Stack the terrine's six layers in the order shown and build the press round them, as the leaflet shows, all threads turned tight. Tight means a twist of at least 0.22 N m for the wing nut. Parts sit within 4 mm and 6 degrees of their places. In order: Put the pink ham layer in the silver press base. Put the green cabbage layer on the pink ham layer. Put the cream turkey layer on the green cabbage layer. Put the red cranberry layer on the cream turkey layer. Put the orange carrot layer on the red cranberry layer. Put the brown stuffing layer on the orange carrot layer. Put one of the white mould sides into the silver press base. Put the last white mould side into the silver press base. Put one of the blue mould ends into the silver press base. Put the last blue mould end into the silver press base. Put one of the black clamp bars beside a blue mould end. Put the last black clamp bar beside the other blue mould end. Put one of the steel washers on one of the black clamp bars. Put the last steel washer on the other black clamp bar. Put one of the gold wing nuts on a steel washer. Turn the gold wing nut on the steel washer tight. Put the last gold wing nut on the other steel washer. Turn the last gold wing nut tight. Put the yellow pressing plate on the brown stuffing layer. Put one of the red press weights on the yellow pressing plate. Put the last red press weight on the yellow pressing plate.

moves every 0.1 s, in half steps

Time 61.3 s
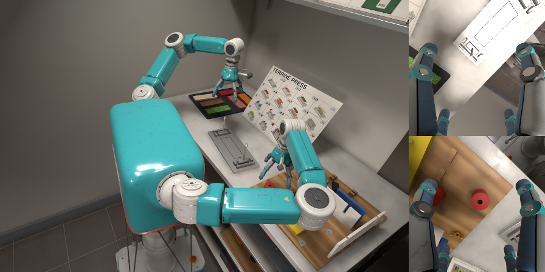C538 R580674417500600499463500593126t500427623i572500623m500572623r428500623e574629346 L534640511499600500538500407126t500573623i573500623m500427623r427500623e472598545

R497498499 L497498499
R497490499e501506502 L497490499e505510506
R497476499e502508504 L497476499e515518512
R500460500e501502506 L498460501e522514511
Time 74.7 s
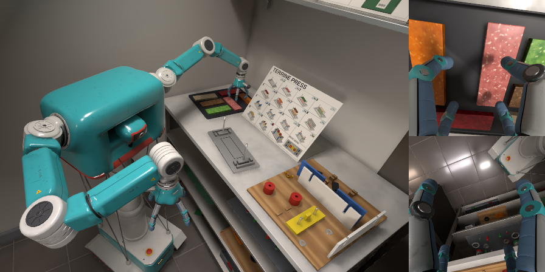C538 R480663363499600500557501582126t500427623i572500623m500572623r428500623e419629331 L563694603500600501480501402087t500550623i550500624m500450624r450500624e504609575

L498496496500442500500
L495498496498438501500
L495498496498436501500
L495496496500434500500
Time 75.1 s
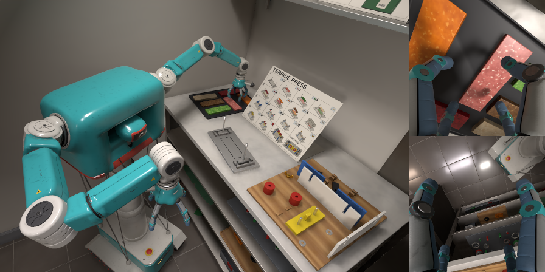C538 R480663363499600500557501582126t500427623i572500623m500572623r428500623e419629331 L563694602500600500527500404087t500550623i550500624m500450624r450500624e503609575

L495496496500434500500
L495496496500434500500
L495498496500434500500
L497498495500434500500
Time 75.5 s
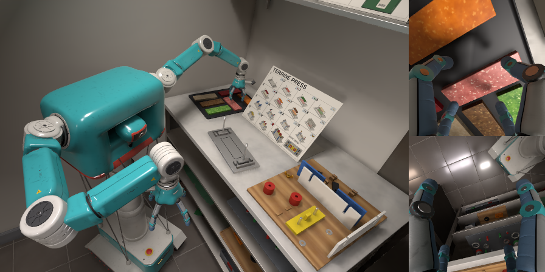C538 R480663363499600500557501582126t500427623i572500623m500572623r428500623e419629331 L562693601499600500569501428087t500550623i550500624m500450624r450500624e502608576

L497498495500434500500
L495498494500434500500
L495498494500434500500
L495496494500436500500
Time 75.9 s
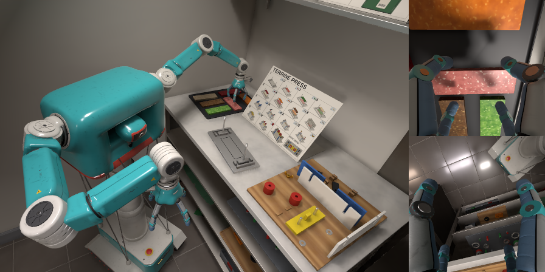C538 R480663363499600500557501582126t500427623i572500623m500572623r428500623e419629331 L561693600499600500595501469087t500550623i550500624m500450624r450500624e502607576

L495496494500436500500
L495498494500434500500
L495498496500434500500
L495498496500434500500
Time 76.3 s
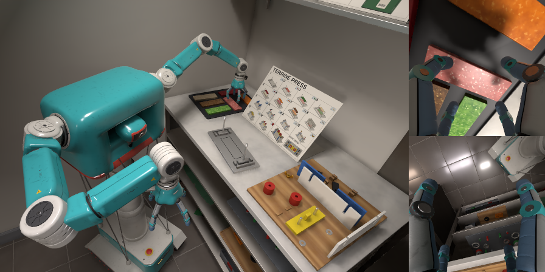C538 R480663363499600500557501582126t500427623i572500623m500572623r428500623e419629331 L561693599499600500598501517087t500550623i550500624m500450624r450500624e501606576

L495498496500434500500
L495498496500434500500
L497498495500434500500
L497498495500434500500
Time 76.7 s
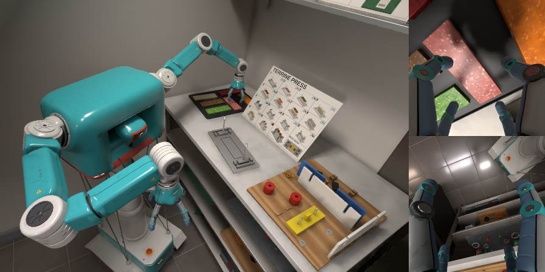C538 R480663363499600500557501582126t500427623i572500623m500572623r428500623e419629331 L560693597499600500578501562087t500550623i550500624m500450624r450500624e500605577

L495498496500434500500
L496498497500436500500
L496498497500442500500
L496500497500450500500
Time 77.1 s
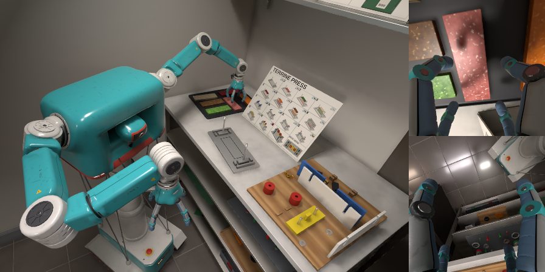C538 R480663363499600500557501582126t500427623i572500623m500572623r428500623e419629331 L559694596499600500543501590087t500550623i550500624m500450624r450500624e500605577

L495510494499468498500
L494520492
L495516496
L498506496500500500500
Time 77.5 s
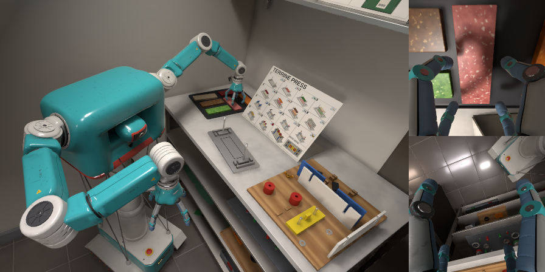C538 R480663363499600500557501582126t500427623i572500623m500572623r428500623e419629331 L559697595500600500534500594087t500550623i550500624m500450624r450500624e500605577

hold
hold
L496508502
L496520502503500501500
